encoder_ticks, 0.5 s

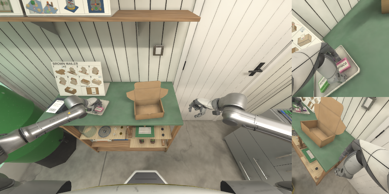R joints 14 79 -39 133 50 -43 40, 488 -306 144, -8 16 -98, 91 42 0, 18, tips 15 27 134, 17 75 135, 7 47 80, -11 44 71. L joints 21 62 -46 102 39 -41 33, 606 387 20, 0 1 -100, -96 28 0, 31, tips 13 -18 134, 17 -84 135, 7 -47 80, -11 -43 72. Torso joints 858. Base. Head 0 48. Camera 133 0 695, 67 0 -74, 0 -100 0
2204,2948,1602,3559,2617,1563,2504,18,15,27,134,17,75,135,7,47,80,-11,44,71,2282,2755,1521,3209,2487,1584,2427,31,13,-18,134,17,-84,135,7,-47,80,-11,-43,72,858,0,0,2048,2048,2593

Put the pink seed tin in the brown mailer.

2204,2948,1602,3559,2617,1563,2503,17,15,27,134,17,74,135,7,47,80,-11,44,71,2282,2755,1521,3209,2487,1584,2427,6,14,-33,132,17,-68,134,7,-47,77,-11,-43,69,858,0,0,2048,2048,2593
